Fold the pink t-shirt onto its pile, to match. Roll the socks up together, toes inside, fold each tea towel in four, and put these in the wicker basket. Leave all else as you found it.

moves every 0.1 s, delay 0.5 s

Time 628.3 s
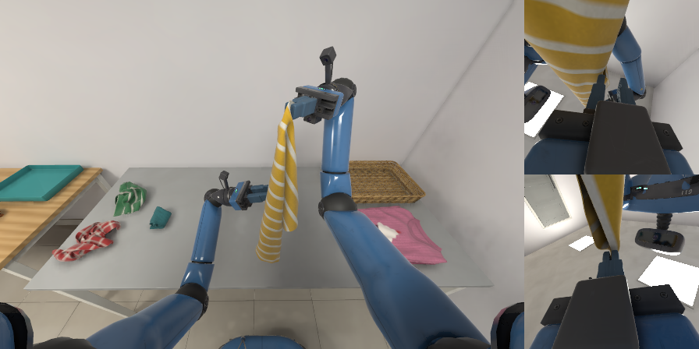C542 R512534335431492428573500431002e552602328 L507603345588460477526500597024e448650283 E500542

hold
hold
hold
hold
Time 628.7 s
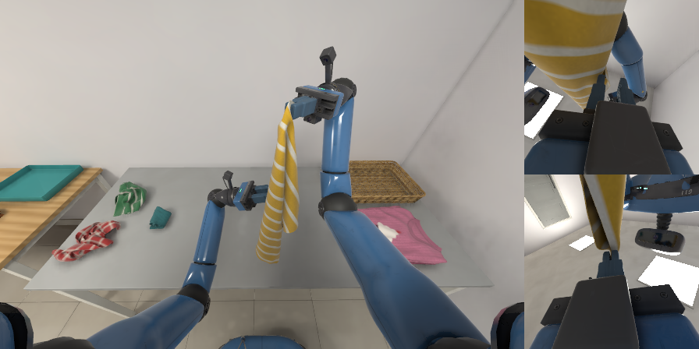C542 R512534335431492428573500431002e552602328 L510603344588459476526500597024e449650282 E500542

hold
hold
hold
hold
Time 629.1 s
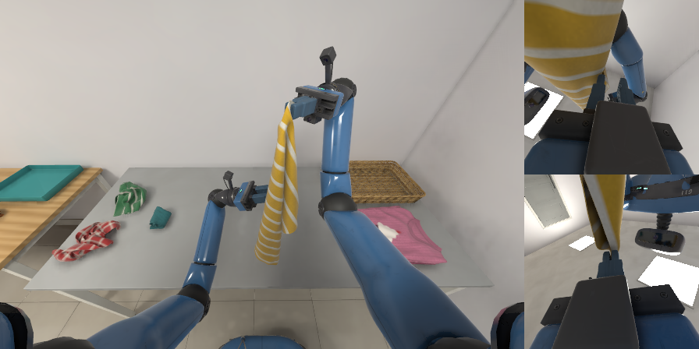C542 R512534335431492428573500431002e552602328 L510603344588459476526500597024e449650282 E500542

hold
hold
hold
hold
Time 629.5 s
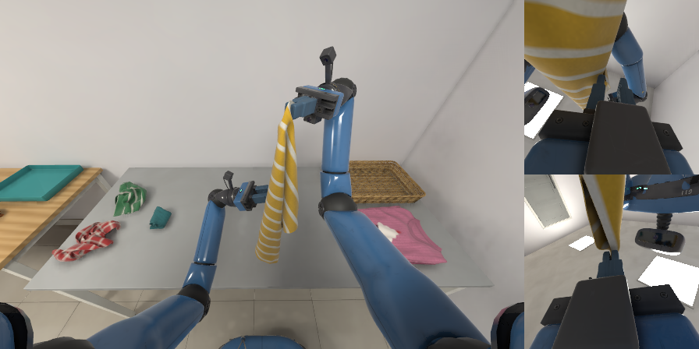C542 R512534335431492428573500431002e552602328 L510603344588459476526500597024e449650282 E500542

hold
hold
hold
hold
